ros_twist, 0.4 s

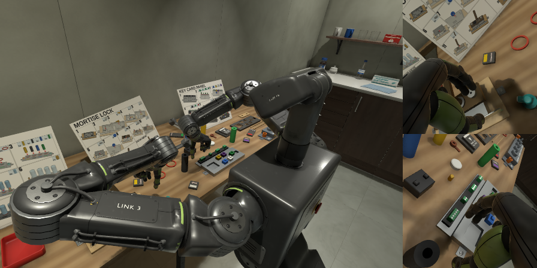R 475 -150 106, 0 -1 -100, 15 -99 1, 64, tips 15 7 124, 24 86 126, 6 86 126, -10 40 66, -21 39 59. L 397 161 163, -1 -1 -100, -100 1 1, 38, tips 15 -21 124, 23 -73 125, 6 -73 126, -10 -41 66, -21 -39 59. Base. Camera -117 473 703, 59 -64 -50, -70 -71 7

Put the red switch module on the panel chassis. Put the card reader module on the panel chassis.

right_twist: {linear: {x: 0.108, y: -0.060, z: 0.013}, angular: {x: 0.02, y: 0.01, z: 1.20}}
right_gripper: {position: 0.064}
right_thumb: {thumb_x: 0.000, thumb_y: 0.000, thumb_z: 0.000}
right_index: {index_x: 0.000, index_y: 0.000, index_z: 0.000}
right_middle: {middle_x: 0.000, middle_y: 0.000, middle_z: 0.000}
right_ring: {ring_x: 0.000, ring_y: 0.000, ring_z: 0.000}
right_little: {little_x: 0.000, little_y: 0.000, little_z: 0.000}
left_twist: {linear: {x: 0.144, y: 0.182, z: -0.027}, angular: {x: 0.01, y: -0.01, z: -0.06}}
left_gripper: {position: 0.042}
left_thumb: {thumb_x: 0.000, thumb_y: 0.000, thumb_z: 0.000}
left_index: {index_x: 0.000, index_y: 0.000, index_z: 0.000}
left_middle: {middle_x: 0.000, middle_y: 0.000, middle_z: 0.000}
left_ring: {ring_x: 0.000, ring_y: 0.000, ring_z: 0.000}
left_little: {little_x: 0.000, little_y: 0.000, little_z: 0.000}
cmd_vel: {linear: {x: 0.000, y: 0.000}, angular: {z: 0.000}}
